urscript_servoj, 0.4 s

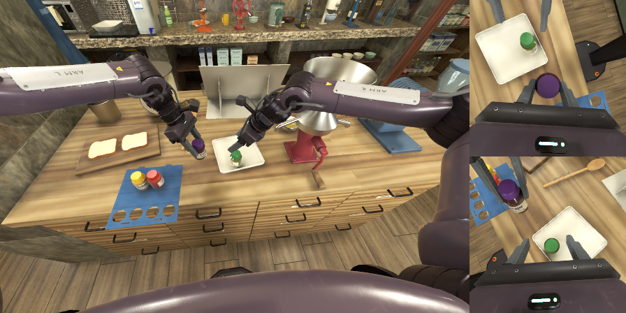R joints 102 45 -105 102 -46 9 88, 563 -67 149, 26 51 -82, 89 -46 0, 75. L joints 113 24 -123 79 -53 44 42, 553 73 147, -15 -38 -91, -93 37 0, 49. Torso joints 780. Base. Camera 134 -11 586, 63 -8 -77, -12 -99 0
servoj([1.7786, 0.7861, -1.8380, 1.7717, -0.8064, 0.1631, 1.5387]) # right
rq_move(81) # right
servoj([1.9771, 0.4242, -2.1528, 1.3842, -0.9317, 0.7746, 0.7258]) # left
rq_move(143) # left
set_torso([0.780])
set_base([0.000, 0.000, 0.0000])

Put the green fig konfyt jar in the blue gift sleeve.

servoj([1.7742, 0.7792, -1.8380, 1.7443, -0.8052, 0.1723, 1.5226]) # right
servoj([1.9777, 0.4261, -2.1523, 1.3847, -0.9319, 0.7750, 0.7260]) # left
rq_move(165) # left
set_base([0.000, 0.000, 0.0003])
